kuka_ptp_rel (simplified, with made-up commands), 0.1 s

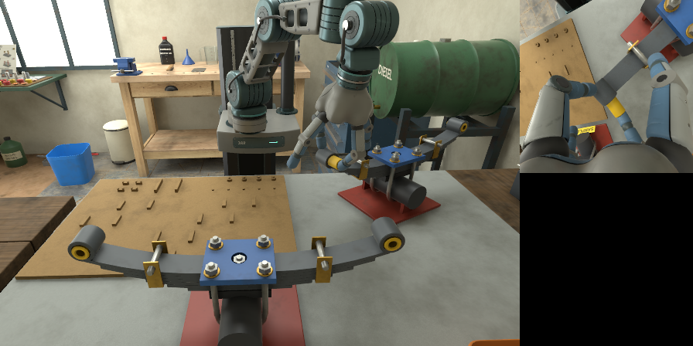R joints -5 -22 35 62 5 97 -3, 590 196 203, -22 -10 -97, 88 42 -24, 55, tips 0 -34 154, 98 0 156, 0 39 156, -97 0 156. Torso joints 592. Base. Camera 1216 36 487, -89 1 -46, 2 100 -2

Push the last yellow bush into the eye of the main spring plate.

PTP_REL {A1 0.07, A2 -0.03, A3 0.29, A4 -0.42, A5 -0.37, A6 0.40, A7 0.38}
GRIP(40.1)
